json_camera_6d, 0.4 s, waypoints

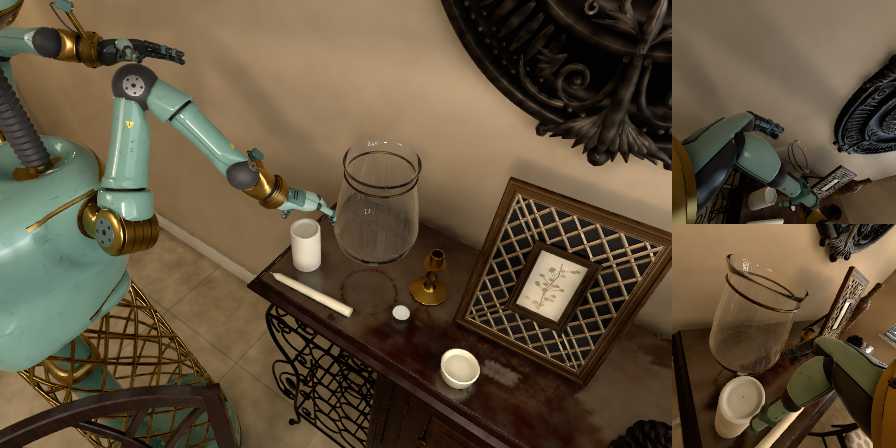R -59 -16 925, 4 44 90, 100 5 -7, 81, tips 13 -10 103, 18 89 104, 3 90 105. L -333 -314 829, 86 39 -34, -48 36 -80, 81, tips 13 10 103, 18 -89 104, 3 -89 105. Camera 828, 1 -70 -71
{"right": {"position": [-0.059, -0.016, 0.925], "rotation": [0.079, -0.897, 0.435, 0.996, 0.055, -0.068], "gripper": 0.081, "thumb": [0.013, -0.010, 0.103], "index": [0.018, 0.089, 0.104], "middle": [0.003, 0.090, 0.105]}, "left": {"position": [-0.333, -0.314, 0.829], "rotation": [0.190, -0.851, -0.489, -0.475, 0.356, -0.804], "gripper": 0.081, "thumb": [0.013, 0.010, 0.103], "index": [0.018, -0.089, 0.104], "middle": [0.003, -0.089, 0.105]}}

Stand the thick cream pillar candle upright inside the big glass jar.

{"right": {"position": [-0.065, -0.015, 0.952], "rotation": [0.491, -0.806, 0.331, 0.864, 0.405, -0.298], "gripper": 0.081, "thumb": [0.013, -0.010, 0.103], "index": [0.018, 0.089, 0.104], "middle": [0.003, 0.090, 0.105]}, "left": {"position": [-0.333, -0.314, 0.829], "rotation": [0.190, -0.851, -0.490, -0.476, 0.357, -0.804], "gripper": 0.081, "thumb": [0.013, 0.010, 0.103], "index": [0.018, -0.089, 0.104], "middle": [0.003, -0.089, 0.105]}}
